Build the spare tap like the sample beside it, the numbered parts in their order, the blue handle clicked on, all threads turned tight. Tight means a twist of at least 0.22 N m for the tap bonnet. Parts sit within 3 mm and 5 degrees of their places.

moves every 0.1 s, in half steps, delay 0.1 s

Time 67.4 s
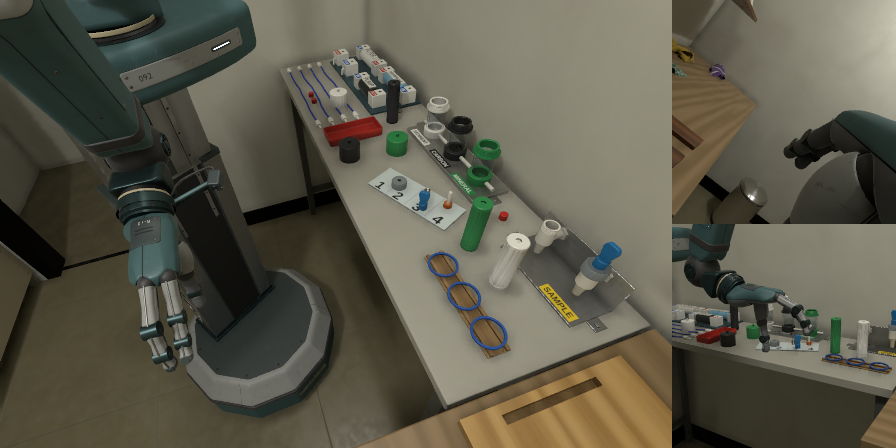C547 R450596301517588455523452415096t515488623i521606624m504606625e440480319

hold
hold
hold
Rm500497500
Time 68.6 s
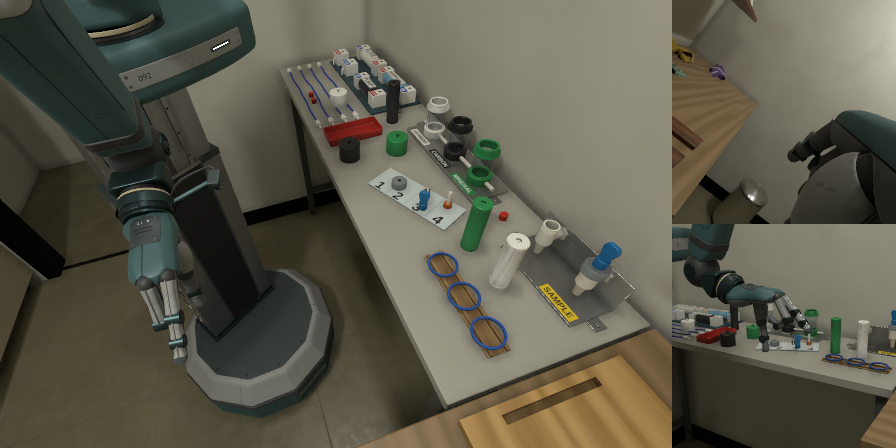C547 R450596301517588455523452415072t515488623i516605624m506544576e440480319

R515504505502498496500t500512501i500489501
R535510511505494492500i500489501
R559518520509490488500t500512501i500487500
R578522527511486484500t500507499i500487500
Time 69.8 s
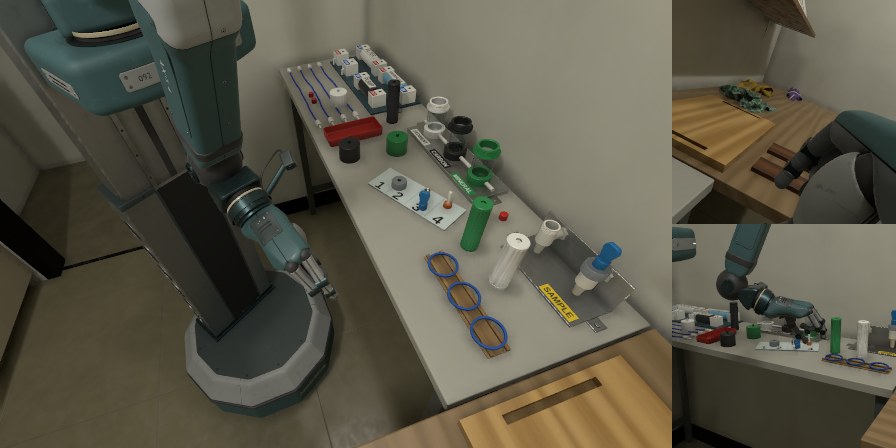C547 R492609323551585487532467411021t515521624i516570625m506544575e470490332

R575526578523484488500t500507499i500493499
R570526582523486488500t502523495i503481494m500500497
R565526586524486490500t500501500i500501500m500500501
R561528591524486490500t500495501i499509502
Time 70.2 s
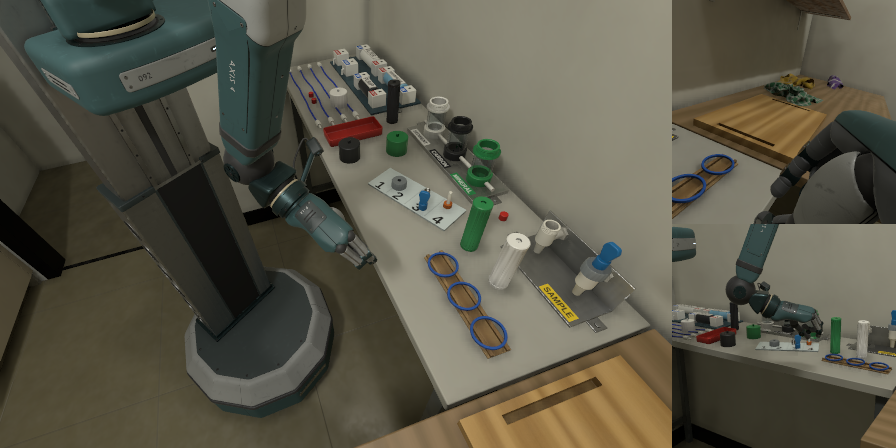C547 R506613338558581504538477410007t516530623i517560623m506544573e483495344

R556528594524486492500t499490502m500500502
R550528596525486494500i499505501
R547526598523486495500
R547526598521486496500
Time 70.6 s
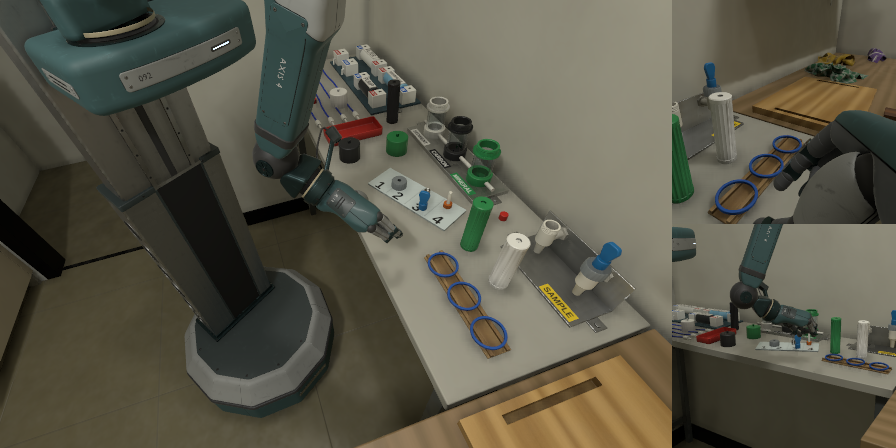C547 R519620360561575526547492412017t515525624i516569625m506544574e493500359

R548526588517484497500
R551526574511484498500
R548520558504486500500
R540514541501488502500
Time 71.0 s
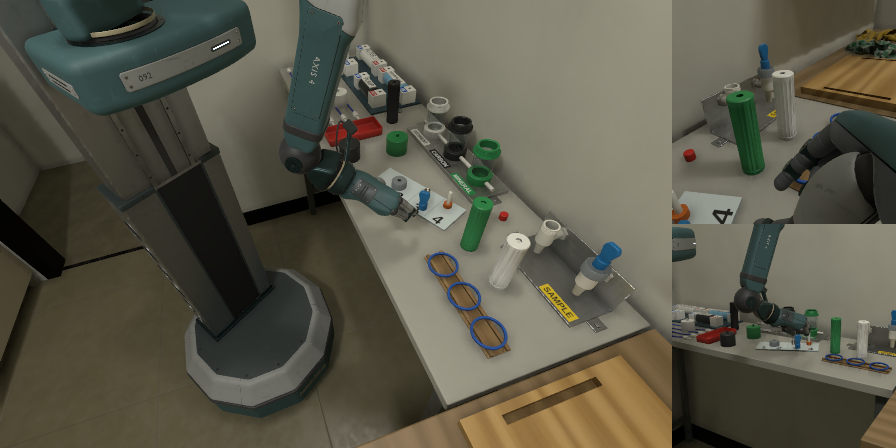C547 R529625377559571539556499417017t515524624i515569625m506544574e499504373

R524508523
R508504509500498500500
hold
hold
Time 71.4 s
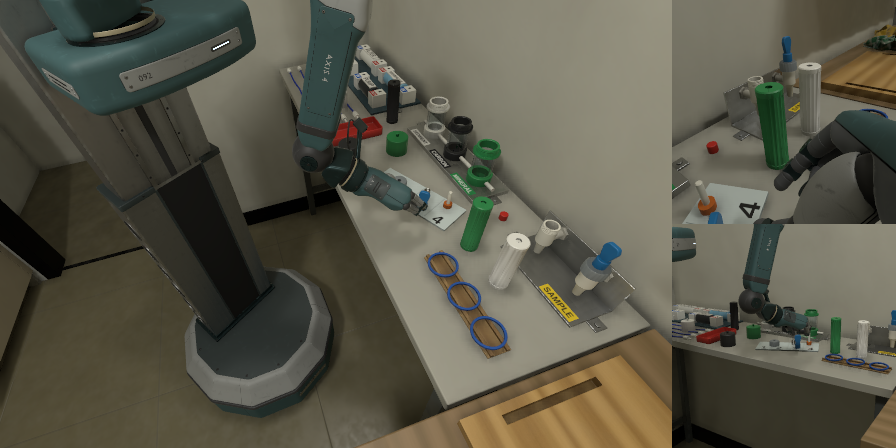C547 R533627382557571542559500420017t515524624i515569625m506544574e500505378

R500498500500500500500
hold
hold
R520502509500496500500
R539504518500494500500
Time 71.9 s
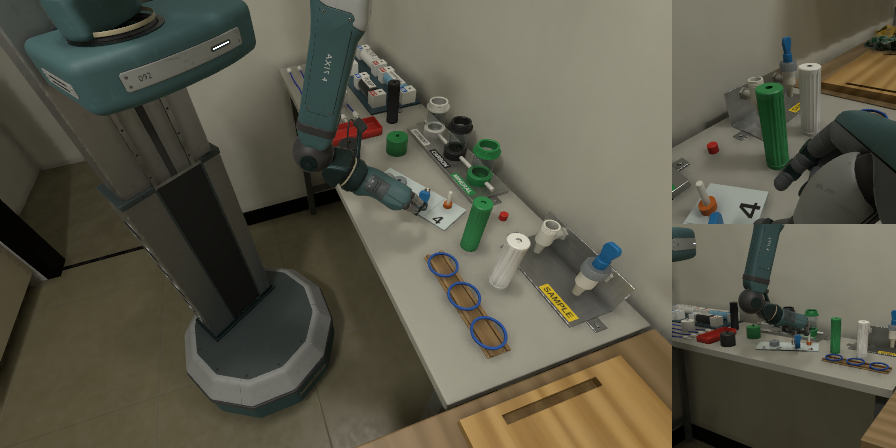C547 R533627382557571542559500420017t515524624i515569625m506544574e500505378

R555504525500492500500
R559504527500492500500
R562504528500492500500
R559504527500492500500
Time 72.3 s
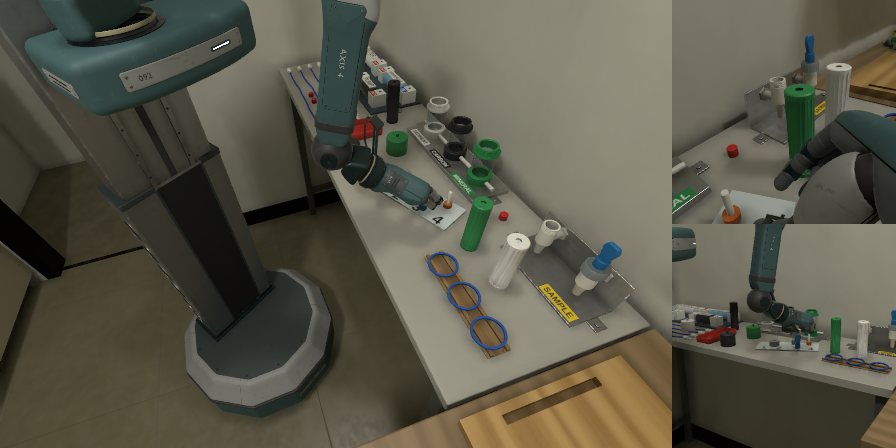C547 R543628386555571545563500423017t515524624i515569625m506544574e500505383

R550504523500494500500
R537508517500496500500
R525514510500496500500
R517520508
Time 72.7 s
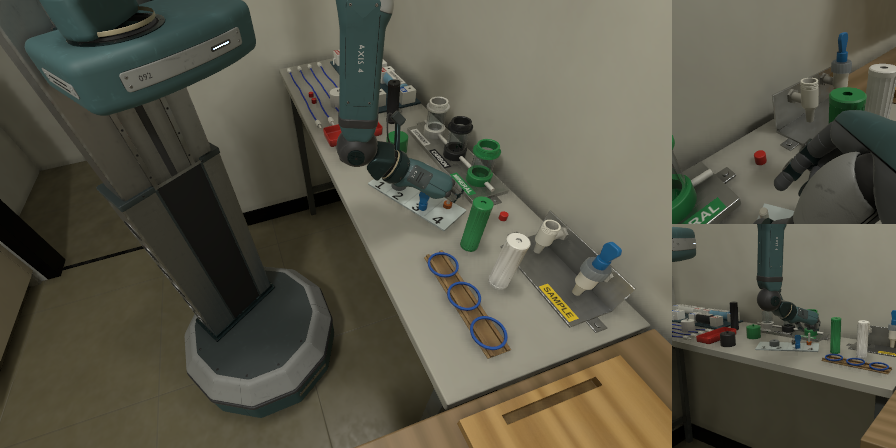C547 R553629391552571547567500426017t515524624i515569625m506544574e501506387

R509526506
R504524502
R500516500
hold
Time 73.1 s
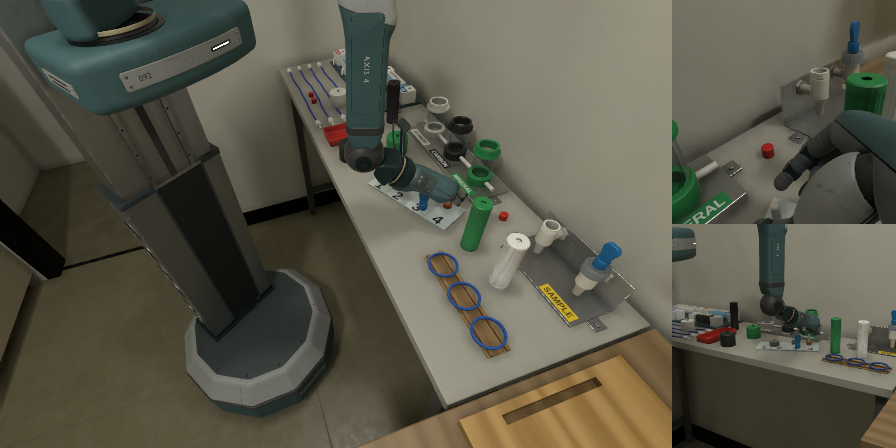C547 R556634393552571548568500426017t515524624i515569625m506544574e501511387

hold
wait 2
Rt500505500i500495500
hold
Ri500495500
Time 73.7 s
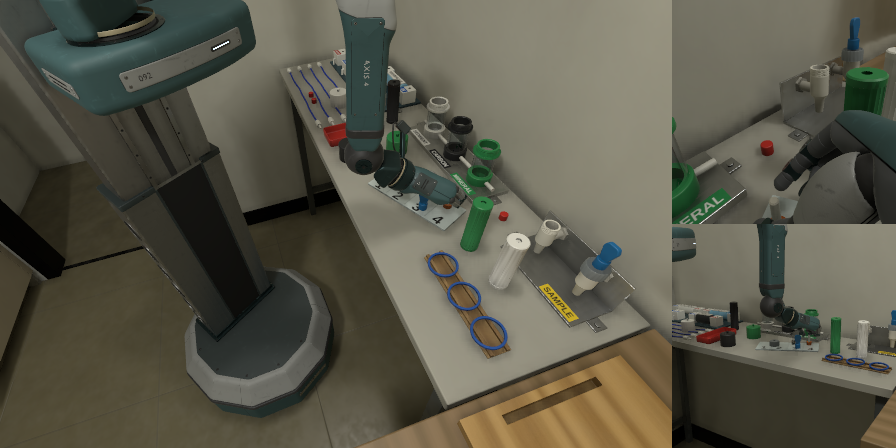C547 R556635393552571548568500426016t515525624i515568626m506544574e501512387

Rt500504500i500494500
Ri500494500
Rt500503500i501494500
Rt500503500i501494500
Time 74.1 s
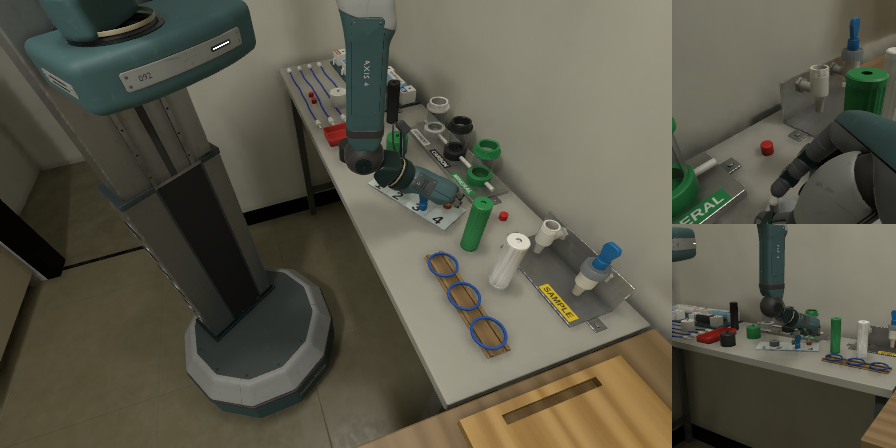C547 R556635393552571548568500426006t515531624i516561626m506544574e501512387

Rt500504500i501494500
Rt500504500i501494499
Rt499504500i500495499
Rt500501499i500497499
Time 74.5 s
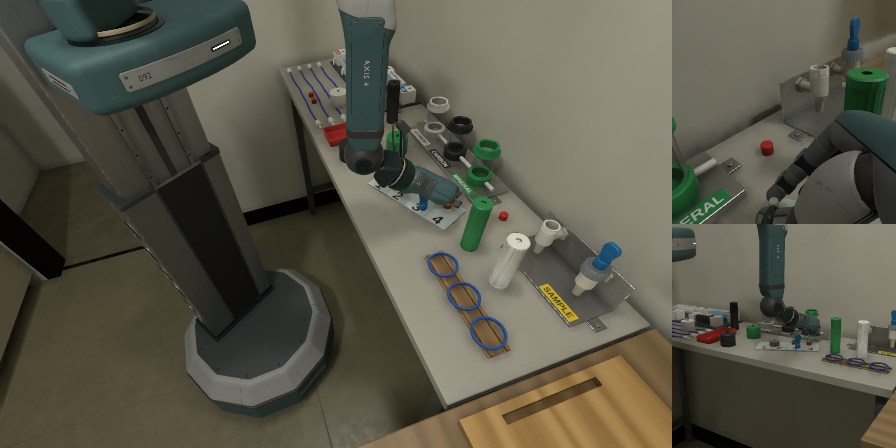C547 R556635393552571548568500426000t515534624i517554626m506544574e501512387

Rt500504498i500494498m500500498
Ri501494498m500500497
Rt501506499m500500497
Rm500500497
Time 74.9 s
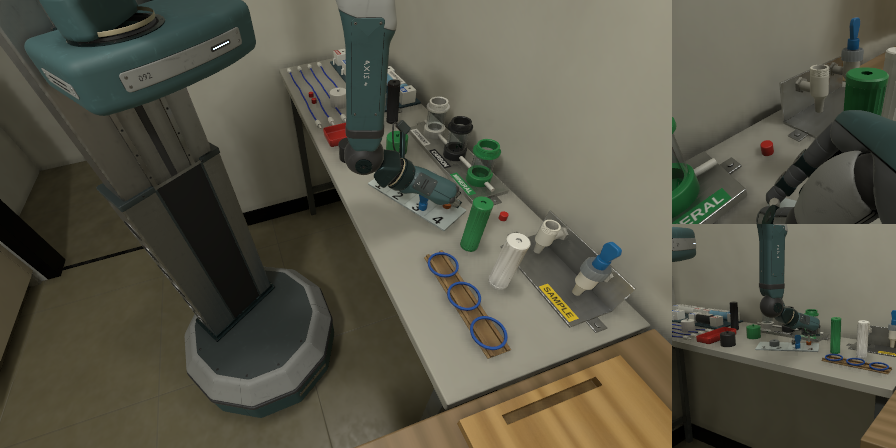C547 R556635393552571548568500426000t515534624i516552625m506544573e501512387

Rm500500497
Rm500500497
Rt500503499i500497499m500500499
Rt500499500i500499500m500500502
Rt500498500i500502500
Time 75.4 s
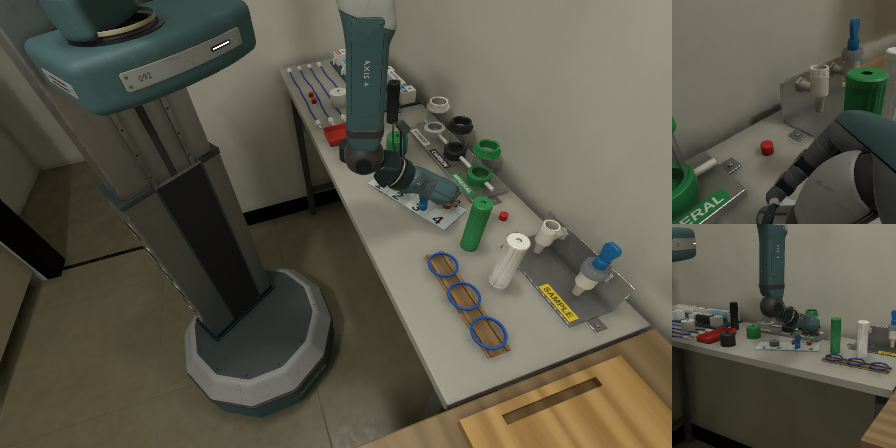C547 R556635393552571548568500426000t515535624i516553626m506544568e501512387

Rt500496500i500504500
Rt500496500i499505500
Ri499507500m500500501
Rt500501500m500500502
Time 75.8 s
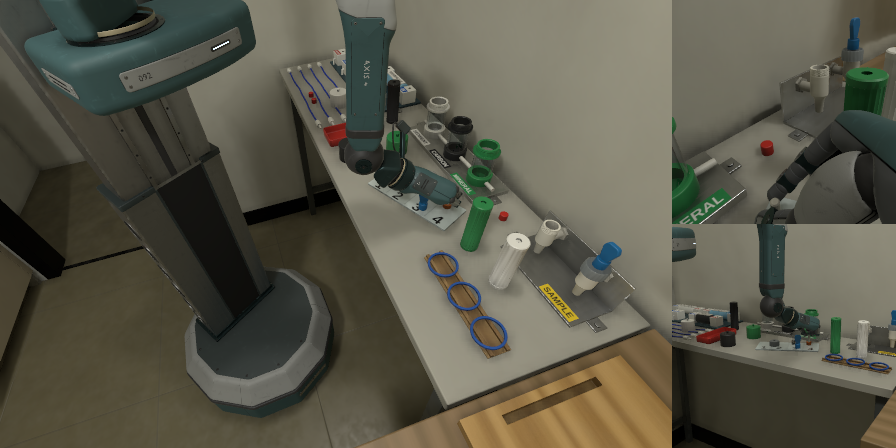C547 R556635393552571548568500426004t515531624i516556626m506544571e501512387

hold
Rm500500502
R494498499
R494498499499500498500t500505500i500495500
